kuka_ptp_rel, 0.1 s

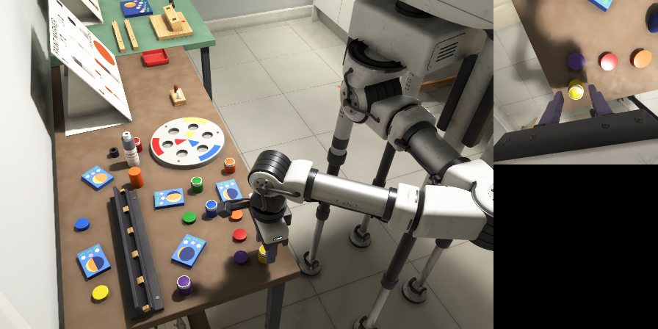R joints -82 92 90 136 89 89 142, 564 84 803, 0 0 -100, -26 -96 0, 48. Torso joints 543. Base. Camera 870 481 1534, -39 -60 -70, -84 54 1

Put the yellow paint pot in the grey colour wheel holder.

PTP_REL {A1 -0.07, A2 -0.26, A3 0.69, A4 -0.06, A5 0.68, A6 -0.29, A7 0.11}
